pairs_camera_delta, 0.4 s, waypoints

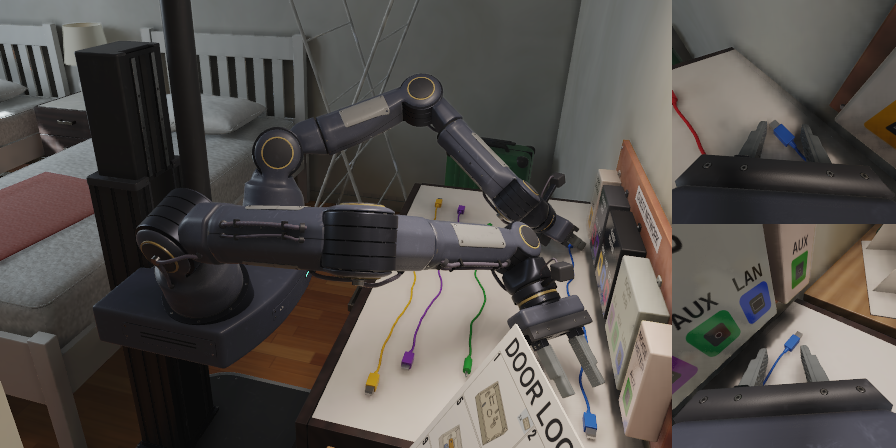R 354 230 817, 32 86 -40, -92 18 -35, 46. L 526 34 1269, 72 36 59, 45 40 -80, 48. Base. Camera 610, 0 -90 -44

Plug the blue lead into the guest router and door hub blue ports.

R: position x=+0 y=+0 z=+0 | L: position x=+0 y=+2 z=+1 rotation rx=+0.0 ry=+0.0 rz=+0.1 grip=-48 | base forward=+0 left=+0 turn_left=+0.0
